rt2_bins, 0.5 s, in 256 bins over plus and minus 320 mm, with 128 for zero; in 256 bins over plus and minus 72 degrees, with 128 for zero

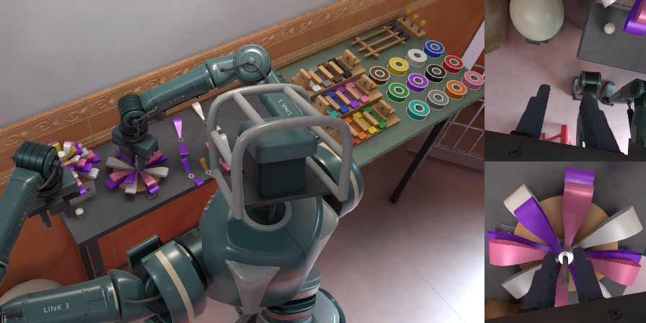R 449 49 833, 0 0 -100, -92 -40 0, 20. L 340 305 949, 1 0 -100, -6 -100 0, 35. Base. Camera -297 422 1943, 42 -44 -79, -61 -78 11

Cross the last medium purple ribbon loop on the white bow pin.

0 128 128 134 128 128 128 211 128 128 128 128 128 128 175 128 128 128
